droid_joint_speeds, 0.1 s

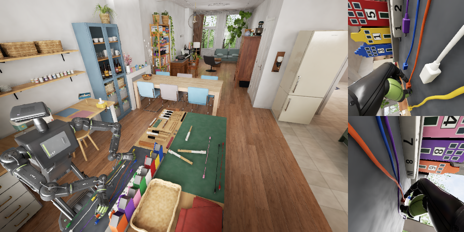R joints 60 3 -92 60 10 -101 53, 553 -137 11, -8 -79 -61, 99 -11 2, 9, tips 13 30 125, 15 64 126, 6 44 74, -10 40 66, -21 39 60. L joints 53 49 -91 103 7 -103 60, 435 383 11, -17 76 -63, -97 -23 -1, 8, tips 14 -31 125, 15 -64 126, 6 -44 75, -10 -40 66, -21 -39 60. Torso joints 438. Base. Camera 1247 -374 1077, -37 78 -51, 91 42 -2

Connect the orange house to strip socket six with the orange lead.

[0.00, 0.01, 0.00, 0.02, 0.00, -0.01, 0.00, 1.00, 0.000, 0.020, 0.003, 0.000, -0.015, 0.003, 0.000, 0.000, 0.000, 0.000, 0.000, 0.000, 0.000, 0.000, 0.000, 0.00, 0.00, 0.00, 0.01, 0.00, -0.01, 0.00, 1.00, 0.001, -0.024, 0.001, 0.010, 0.017, 0.003, 0.000, 0.000, 0.000, 0.000, 0.000, 0.000, 0.000, 0.000, 0.000, 0.000, 0.000, 0.000, 0.00]
